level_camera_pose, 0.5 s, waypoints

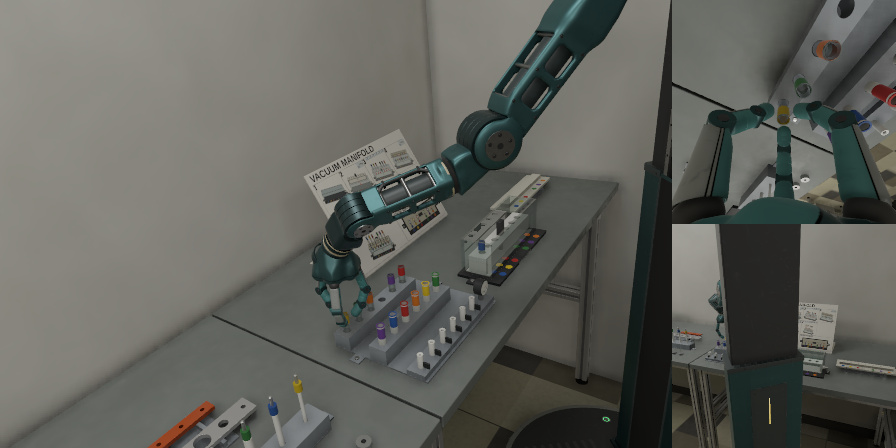R -71 595 871, 0 100 0, 77 0 -64, 27, tips 0 -22 153, 19 11 153, -19 11 153. Base. Camera 674, -6 41 91, 99 15 0
R482649468500600500577500436027t500500500i500500500m500500500 B500500500

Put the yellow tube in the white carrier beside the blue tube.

R482649468499600500577500436014t500510500i495497500m505497500
